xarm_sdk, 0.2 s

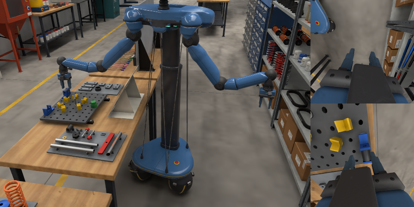R 280 -763 118, 1 -1 -100, 25 -97 1, 49. L 37 745 148, 0 1 -100, 0 100 1, 47. Base. Camera 1751 736 1028, -79 -37 -48, -42 91 -2
right.set_servo_cartesian([280.4, -762.7, 118.1, 179.5, -0.2, 14.3])
right.set_gripper_position(447)
left.set_servo_cartesian([37.2, 744.8, 147.8, 179.2, -0.2, 179.8])
left.set_gripper_position(428)
base.move(0.0, 0.0, 0.0)

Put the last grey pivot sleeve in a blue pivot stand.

right.set_servo_cartesian([288.5, -734.5, 127.9, 180.0, 0.1, 13.8])
left.set_servo_cartesian([37.3, 745.2, 147.4, 179.2, -0.2, 179.8])
base.move(0.2, 0.0, 0.0)
